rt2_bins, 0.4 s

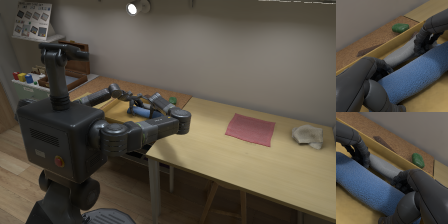R 643 -44 782, 1 27 -96, 99 14 5, 75, tips 15 2 124, 21 92 125, 4 92 125, -12 92 122, -28 93 108. L 643 70 782, 1 -27 -96, -99 13 -5, 75, tips 15 -2 124, 21 -92 125, 4 -92 125, -12 -92 121, -28 -93 108. Base. Camera -450 -676 1602, 76 36 -54, 43 -90 -1

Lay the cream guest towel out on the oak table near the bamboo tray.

0 127 128 138 128 128 128 57 128 128 128 128 128 128 128 128 128 128 128 128 128 128 128 126 128 138 128 128 128 54 128 128 128 128 128 128 128 128 128 128 128 128 128 128 128 128 128 128
